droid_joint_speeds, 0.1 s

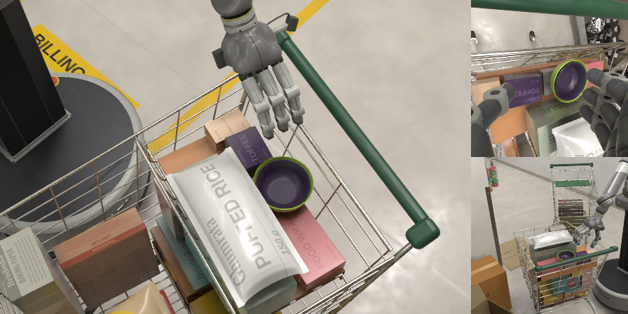R joints -31 36 -16 94 -19 30 44, 745 167 1045, 48 -9 -87, 80 -36 48, 97, tips 0 -61 176, 30 59 178, 0 59 178, -30 59 178. Torso joints 825. Camera 1172 -383 2085, -34 36 -87, 74 68 0

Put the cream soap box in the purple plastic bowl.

[0.35, -0.11, 0.46, 0.11, -0.25, 0.08, -1.21, 0.37, 0.000, 0.000, 0.000, 0.000, 0.000, 0.000, 0.000, 0.000, 0.000, 0.000, 0.000, 0.000, 0.000]
